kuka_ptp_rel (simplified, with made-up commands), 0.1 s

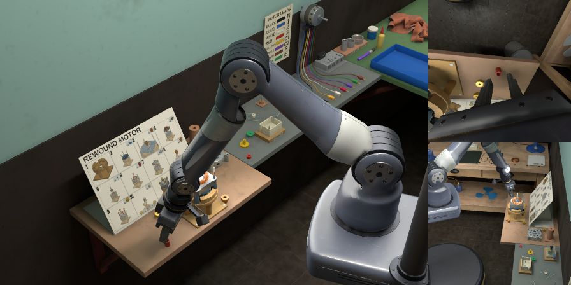R joints -14 59 91 -15 14 27, 544 102 49, 27 0 -96, 0 100 0, 33. Torso joints 496. Base. Camera 54 1064 1189, 27 -74 -62, -94 -34 -1

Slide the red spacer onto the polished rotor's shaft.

PTP_REL {A1 0.01, A2 1.02, A3 -0.33, A4 -0.78, A5 -0.67, A6 0.79}
